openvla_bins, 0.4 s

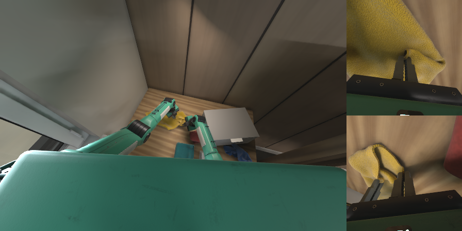R 91 82 976, -41 23 88, 23 96 -15, 4. L 8 13 1022, 18 52 84, 78 -59 20, 4. Base. Head 3 58. Camera 1702, 0 -53 -85

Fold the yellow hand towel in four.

128 128 128 128 128 128 15 125 121 116 128 128 127 13 128 128 128 128 128
